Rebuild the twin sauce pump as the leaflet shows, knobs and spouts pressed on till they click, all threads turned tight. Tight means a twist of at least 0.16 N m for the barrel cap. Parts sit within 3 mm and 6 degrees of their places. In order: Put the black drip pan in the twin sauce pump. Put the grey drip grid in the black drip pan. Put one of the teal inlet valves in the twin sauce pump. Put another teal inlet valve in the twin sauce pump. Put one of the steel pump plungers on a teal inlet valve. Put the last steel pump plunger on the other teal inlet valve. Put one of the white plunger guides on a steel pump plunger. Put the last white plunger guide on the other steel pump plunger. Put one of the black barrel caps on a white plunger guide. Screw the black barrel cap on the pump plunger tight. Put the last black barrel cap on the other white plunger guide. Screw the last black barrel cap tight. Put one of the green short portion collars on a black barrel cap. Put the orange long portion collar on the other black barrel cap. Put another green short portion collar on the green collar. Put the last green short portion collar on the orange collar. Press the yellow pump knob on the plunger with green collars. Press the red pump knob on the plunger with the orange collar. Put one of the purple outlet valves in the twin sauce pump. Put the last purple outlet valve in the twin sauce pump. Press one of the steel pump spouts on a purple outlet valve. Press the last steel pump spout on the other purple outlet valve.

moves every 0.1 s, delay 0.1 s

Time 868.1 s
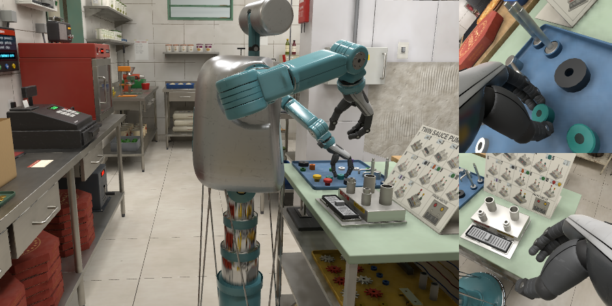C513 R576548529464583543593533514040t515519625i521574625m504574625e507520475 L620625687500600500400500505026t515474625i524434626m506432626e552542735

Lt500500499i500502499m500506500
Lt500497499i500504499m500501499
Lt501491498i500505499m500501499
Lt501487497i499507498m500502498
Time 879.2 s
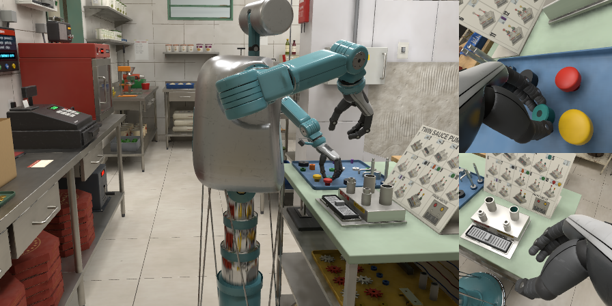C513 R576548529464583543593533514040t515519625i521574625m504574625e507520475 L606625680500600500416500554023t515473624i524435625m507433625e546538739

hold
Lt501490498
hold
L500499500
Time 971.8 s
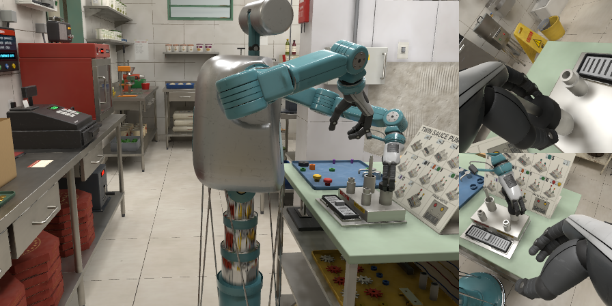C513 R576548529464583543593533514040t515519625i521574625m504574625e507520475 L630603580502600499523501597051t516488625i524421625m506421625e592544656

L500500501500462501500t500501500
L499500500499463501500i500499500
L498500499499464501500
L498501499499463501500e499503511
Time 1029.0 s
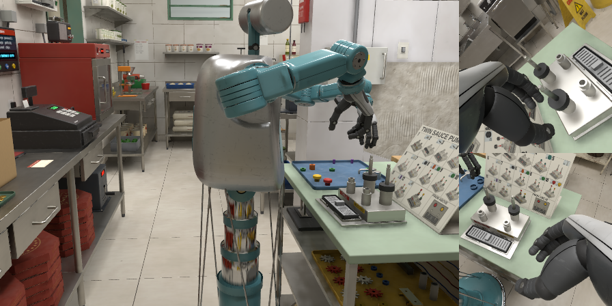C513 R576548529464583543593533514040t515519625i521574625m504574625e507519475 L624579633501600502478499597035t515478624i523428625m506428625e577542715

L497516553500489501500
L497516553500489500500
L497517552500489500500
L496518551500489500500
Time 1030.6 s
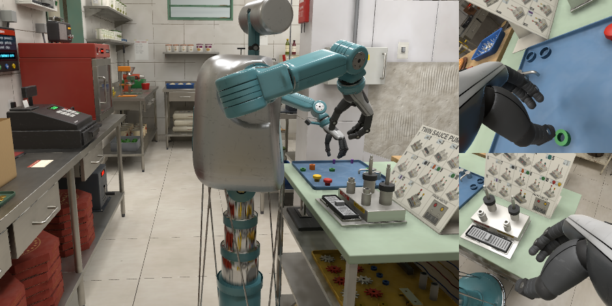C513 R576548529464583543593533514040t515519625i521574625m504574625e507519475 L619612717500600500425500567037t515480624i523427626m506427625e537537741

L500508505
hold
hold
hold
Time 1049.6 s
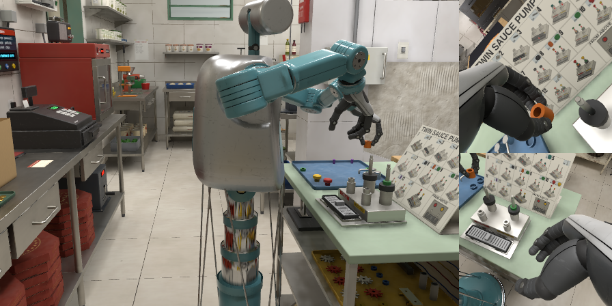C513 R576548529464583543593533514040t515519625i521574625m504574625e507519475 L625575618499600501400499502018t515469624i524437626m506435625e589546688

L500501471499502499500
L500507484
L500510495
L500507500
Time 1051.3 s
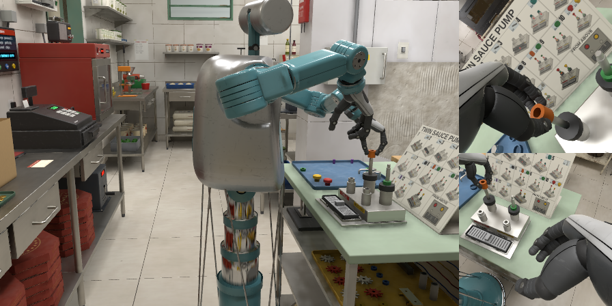C513 R576548529464583543593533514040t515519625i521574625m504574625e507519475 L625582610501600503400501504018t515469624i524437625m506435625e590549680

L500505500
L500505500
hold
hold
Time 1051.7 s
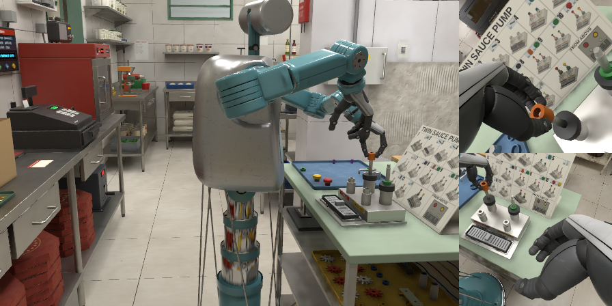C513 R576548529464583543593533514040t515519625i521574625m504574625e507519475 L625584610501600503400501504018t515469624i524437625m506435625e589550680

hold
L500508500
L500516500
L500521500
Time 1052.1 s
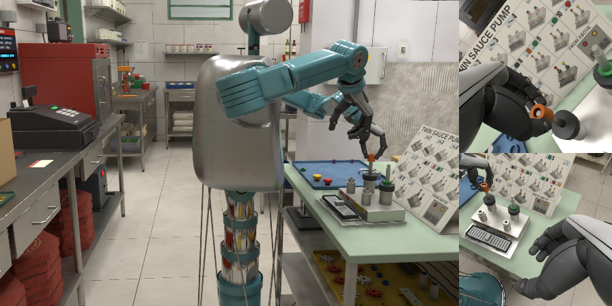C513 R576548529464583543593533514040t515519625i521574625m504574625e507519475 L625587610501600504400501504018t515469624i524437625m506435625e589552681

L500521500
L500519500
L500516500e498504501
L500512500
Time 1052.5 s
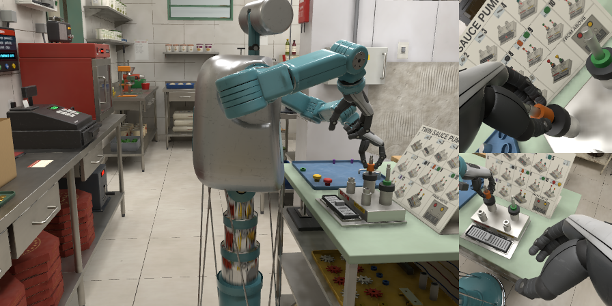C513 R576548529464583543593533514040t515519625i521574625m504574625e507520475 L625595610501600503400501503018t515469624i524437625m506435625e587555681

L500507500
L500503500
hold
hold
Lt501496499i499502500m500502499
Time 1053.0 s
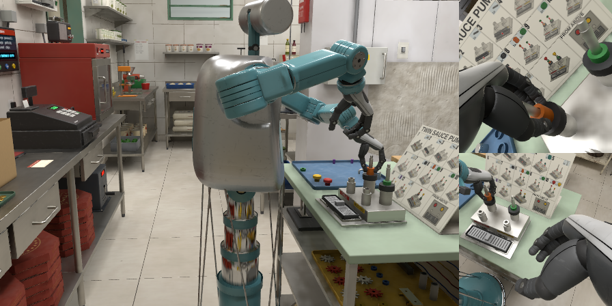C513 R576548529464583543593533514040t515519625i521574625m504574625e507520475 L625597610501600503400501504018t515469624i524437625m506435625e587556681

Lt500501500i500501500m500501500
Li500499500m500499500
Lt500501500i500498500m500498500
Lt500502500i500497500m500497500
Lt500503500i500497500m500497500
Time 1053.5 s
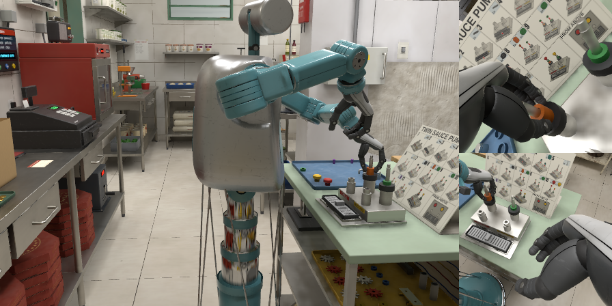C513 R576548529464583543593533514040t515519625i521574625m504574625e507520475 L625597610501600503400501504022t515471624i524435625m506433625e587556681

Lt500506500i500495500m500495500
Li500495500m500497500
hold
hold
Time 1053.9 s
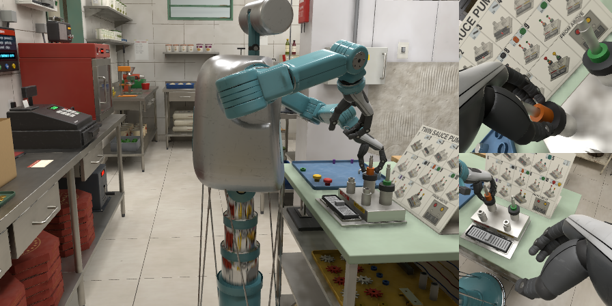C513 R576548529464583543593533514040t515519625i521574625m504574625e507520475 L625597610501600503400501504032t515477624i524430625m506429625e587556681

hold
hold
L500490500t500503500i500498500m500498500
L500478501
L500464503500501500500
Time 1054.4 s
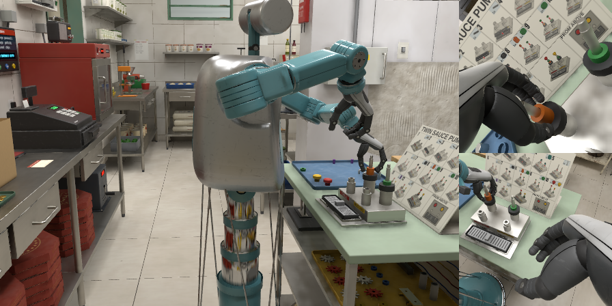C513 R576548529464583543593533514040t515519625i521574625m504574625e507520475 L625593610501600503400501504036t515479624i524428625m506427625e587554681

L498456508500502500500
L495458520500506500500e504478522
L492467533500510501500
L490480544500514501500
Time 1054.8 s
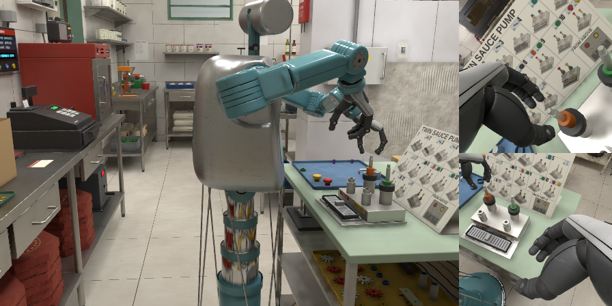C513 R576548529464583543593533514040t515519625i521574625m504574625e507519475 L624577616502600503400502510038t515480624i524427625m506427625e589546690

L487493550500516501500
L486503552500516501500
L486508551500516501500
L485512550500516501500
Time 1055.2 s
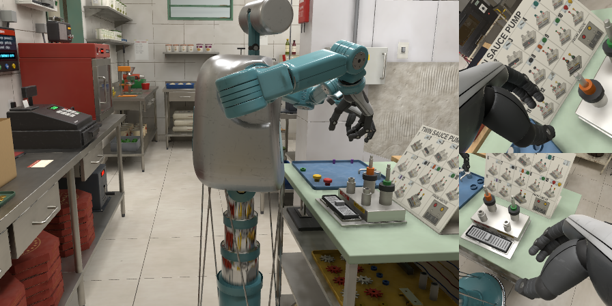C513 R576548529464583543593533514040t515519625i521574625m504574625e507519475 L618575637502600502405501532038t515480624i524427625m506427625e575545716

L484515550500515501500
L484518549499515500500e445482546
L484519548499515500500
L483520548500514501500
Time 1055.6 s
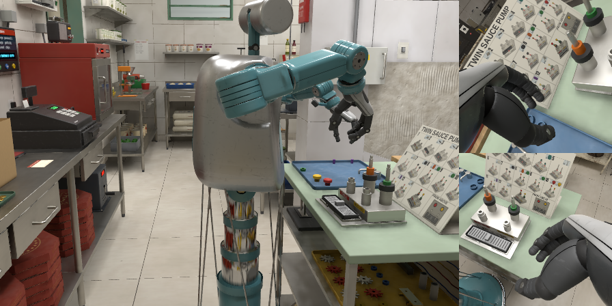C513 R576548529464583543593533514040t515519625i521574625m504574625e507519475 L611582658502600501415501553038t515480624i524427625m506427625e552538736

L483520547500514501500
L483521546500515501500
L483521546500515501500
L482521547500514500500
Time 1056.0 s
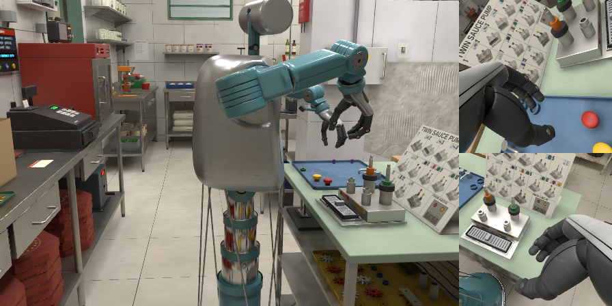C513 R576548529464583543593533514040t515519625i521574625m504574625e507519475 L604591678501600501429500570038t515480624i524427625m506427625e533529744

L481521546500514500500
L481522545500515501500
L480523545500515501500
L480523544500514500500
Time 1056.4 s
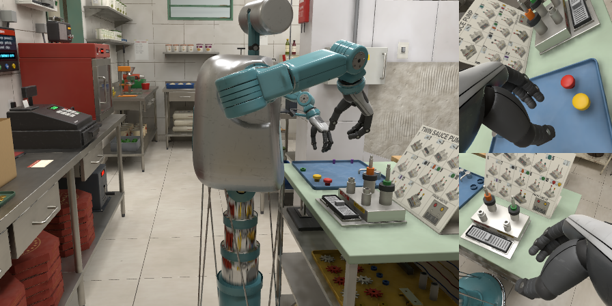C513 R576548529464583543593533514040t515519625i521574625m504574625e507519475 L596600697501600500445500583038t515480624i524427625m506427625e524522745

L480524543500514500500
L482524538500513501500
L485522531500511501500
L490518521501507500500
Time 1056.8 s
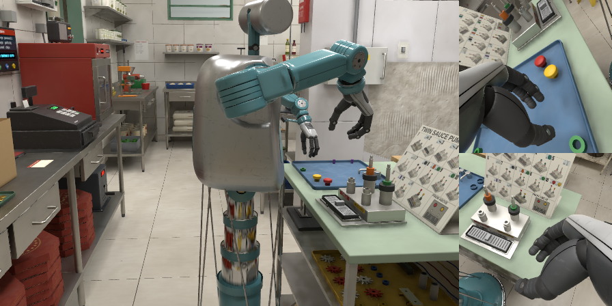C513 R576548529464583543593533514040t515519625i521574625m504574625e507519475 L587610715500600500461500592038t515480624i524427625m506427625e523522745

L494513512501504500500
L497508504
hold
hold
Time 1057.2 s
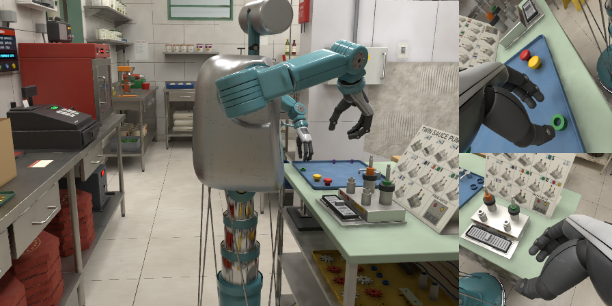C513 R576548529464583543593533514040t515519625i521574625m504574625e507519475 L585615719500600500466500594038t515480624i524427625m506427625e524524745

hold
L500509500
L501519500
L501525500
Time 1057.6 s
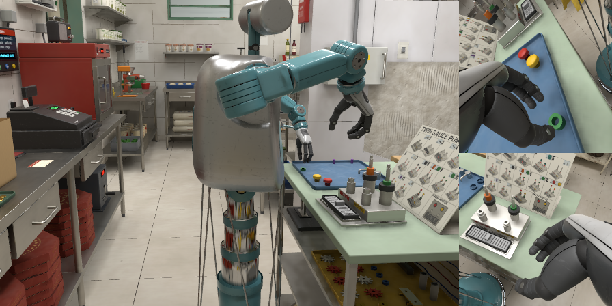C513 R576548529464583543593533514040t515519625i521574625m504574625e507519475 L585619719500600500466500594038t515480624i524427625m506427625e526526745

L500525500
L499519500
L500512500
L500506500
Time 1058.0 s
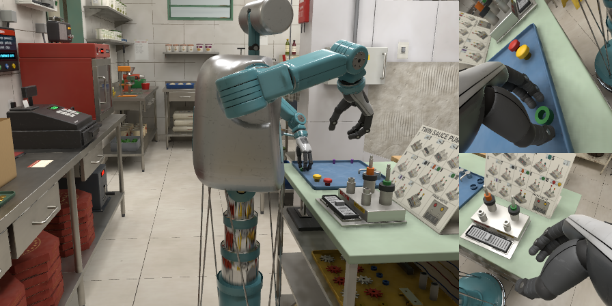C513 R576548529464583543593533514040t515519625i521574625m504574625e507519475 L585627719500600500466500594038t515480624i524427625m506427625e529531744

hold
Lt500496500i499503500m500503500
Lt500494500i499505500m500505500
hold
Lt500495500i500505500m500505500
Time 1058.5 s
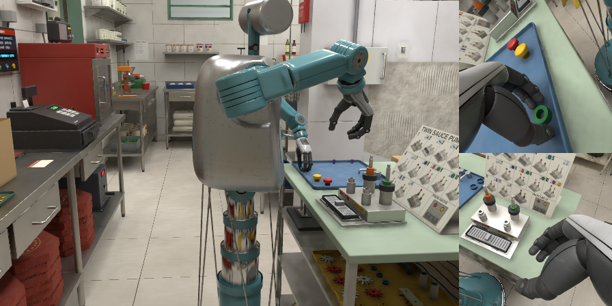C513 R576548529464583543593533514040t515519625i521574625m504574625e507519475 L585627719500600500466500594032t515477624i524430625m506431625e529531744

Lt500495500i500505500m500505500
Lt500495500i500505500m500505500
Lt500494500i500505500m500505500
Lt500494500i500505500m500505500
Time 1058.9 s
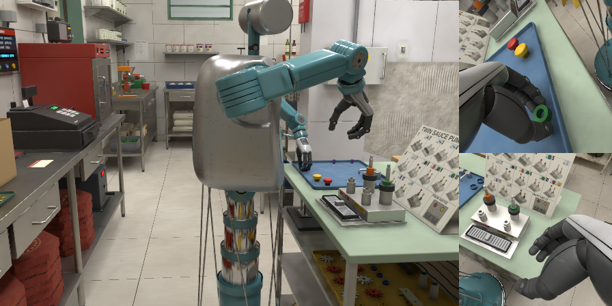C513 R576548529464583543593533514040t515519625i521574625m504574625e507519475 L585627720500600501466499594023t515474625i524436625m506437625e529531744

Lt500496500i500505500m500505500
Lt500496499i500501500m500501500
Lt501492498i500502499m500502499
Lt501488497i499503499m500503498
hold
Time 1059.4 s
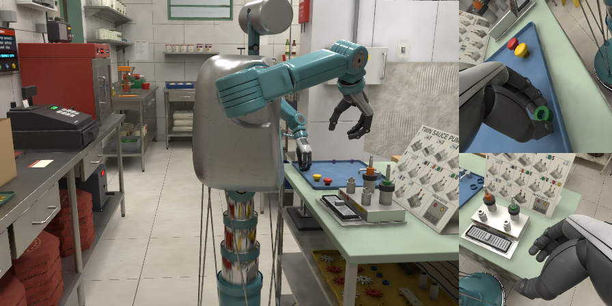C513 R576548529464583543593533514040t515519625i521574625m504574625e507519475 L585627720500600501466499594019t515473625i524439626m507439626e529531744

Li499504499m500504498
hold
hold
L500492499
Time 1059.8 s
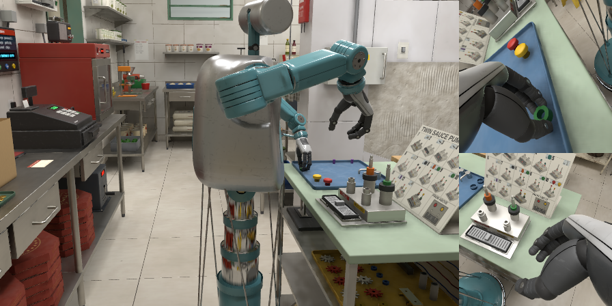C513 R576548529464583543593533514040t515519625i521574625m504574625e507519475 L585627720500600501466499594019t515473625i524439626m507439625e529531744

L501480496
L506467488500499500500
L510461477499498500500
L514461467499498500500
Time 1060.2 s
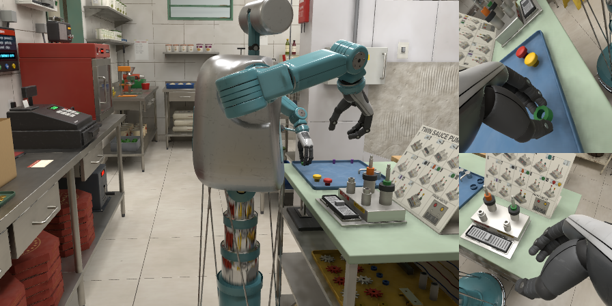C513 R576548529464583543593533514040t515519625i521574625m504574625e507519475 L588613713500600500464500593019t515472625i524439626m507439625e525525745

L517467461500498500500
L518472457500497500500
L519475455499497500500
L519477453499497500500
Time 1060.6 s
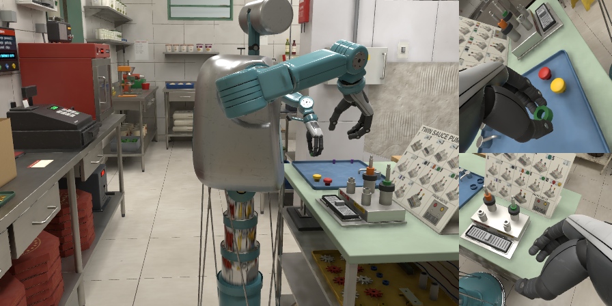C513 R576548529464583543593533514040t515519625i521574625m504574625e507519475 L595602697500600500461500592019t515472625i524439626m507439625e528526745

L518479452500497500500
L518480452500496500500e527513494
L518481452499496500500e532513491
L518482451499497500500e535515488
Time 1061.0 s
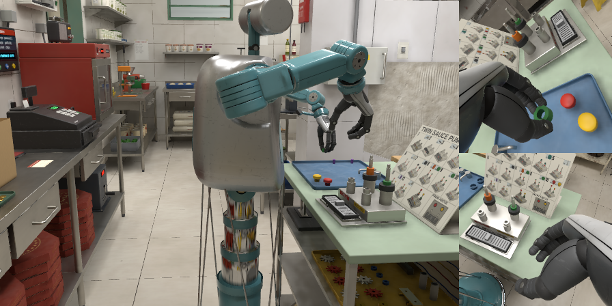C513 R576548529464583543593533514040t515519625i521574625m504574625e507520475 L603593676500600500457500590019t515472625i524439626m507439625e540532742

L517484450499497500500e539516483
L517484450500496500500e541514480
L517484450500496500500e542512476
L516485450500497500500e542509473
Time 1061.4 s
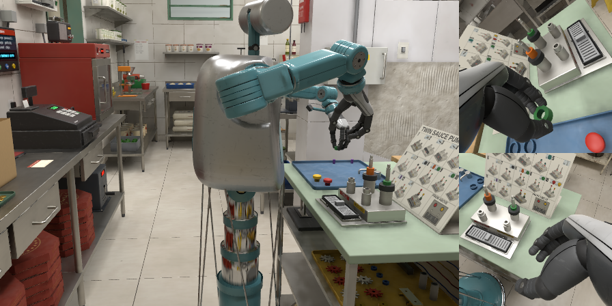C513 R576548529464583543593533514040t515519625i521574625m504574625e507519475 L610586654500600500453499588019t515472625i524439626m507439625e557538733

L516486450499497499500e541508469
L515486449499496499500
L515486449500496500500
L515487449500497500500
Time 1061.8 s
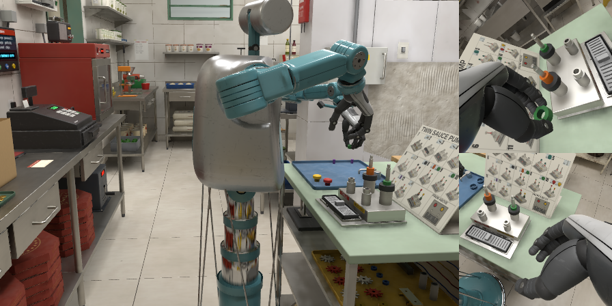C513 R576548529464583543593533514040t515519625i521574625m504574625e507520475 L617580633500600500448500585019t515472625i524439626m507439625e575541718

L514487448500497499500
L513488448500497499500
L513489448500496500500
L513490448499496500500
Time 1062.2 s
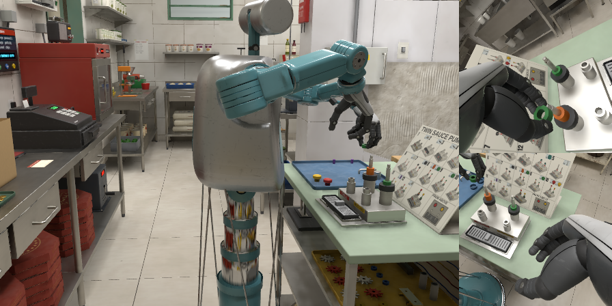C513 R576548529464583543593533514040t515519625i521574625m504574625e507520475 L623575610499600501444499583019t515472625i524439626m507439625e588540698

L512491448499497499500
L511495448500497499500e514491450
L510499450500496499500
L508507459
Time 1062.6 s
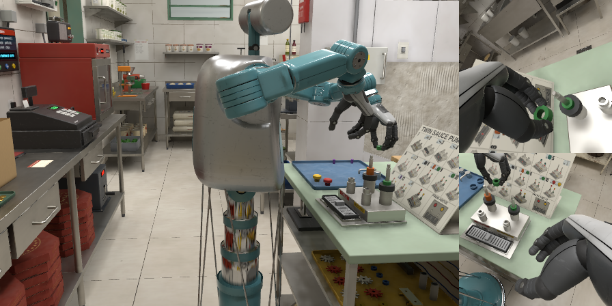C513 R576548529464583543593533514040t515519625i521574625m504574625e507519475 L628573588500600501440499580019t515472625i524439626m507439625e594537676

L506514470499498499500
L504516485
L502514496
L500508500
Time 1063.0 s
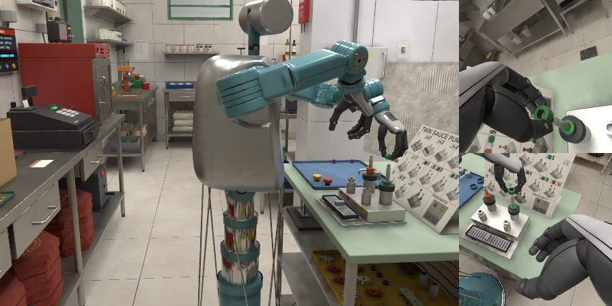C513 R576548529464583543593533514040t515519625i521574625m504574625e507519475 L630579580500600500438500579019t515472625i524439626m507439625e594540668

hold
hold
hold
L501502501499500501500
L501504501499500502500
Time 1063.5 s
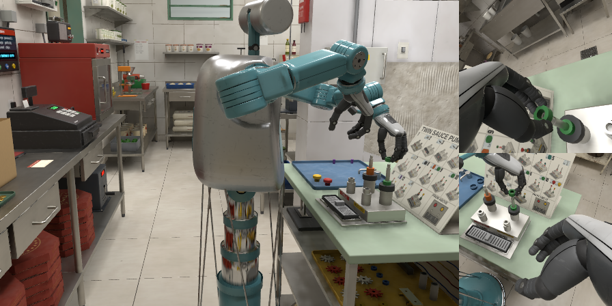C513 R576548529464583543593533514040t515519625i521574625m504574625e507519475 L630579580500600500438500579019t515472625i524439626m507439625e594541669

L501505501
L500504500
L500505500
L500505500
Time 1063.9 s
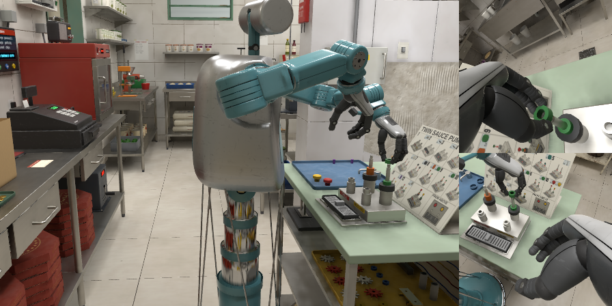C513 R576548529464583543593533514040t515519625i521574625m504574625e507519475 L630581580499600499438500579019t515472625i524439626m507439625e593542669

L500505500
L500505500
L500506500
L500506500
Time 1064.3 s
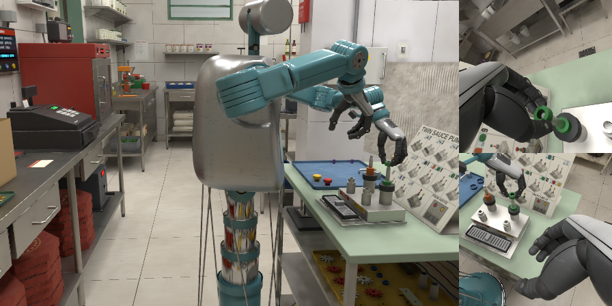C513 R576548529464583543593533514040t515519625i521574625m504574625e507519475 L630583580499600499438500579019t515472625i524439626m507439625e593543669

L500505500
L500504500
L500503500
hold
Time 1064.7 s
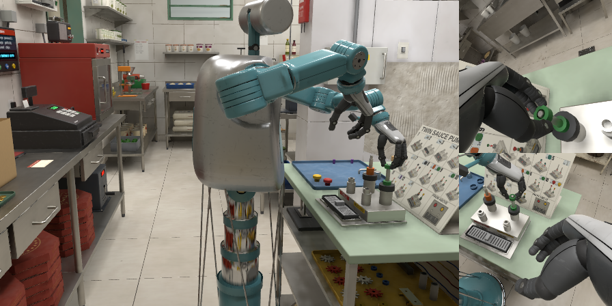C513 R576548529464583543593533514040t515519625i521574625m504574625e507519475 L630586580499600499438500579019t515472625i524439626m507439625e593544669

hold
hold
L500508500
L500517500
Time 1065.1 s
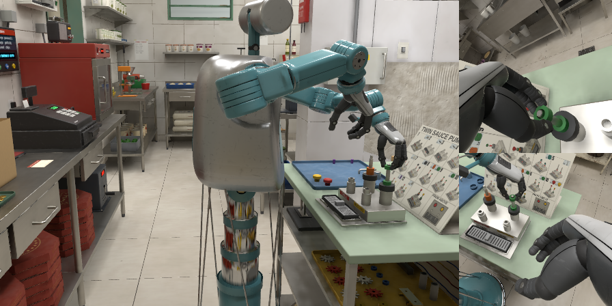C513 R576548529464583543593533514040t515519625i521574625m504574625e507519475 L630587580499600499438500579019t515472625i524439626m507439625e592545669

L500521500
L500519500
L499514500
L500509500
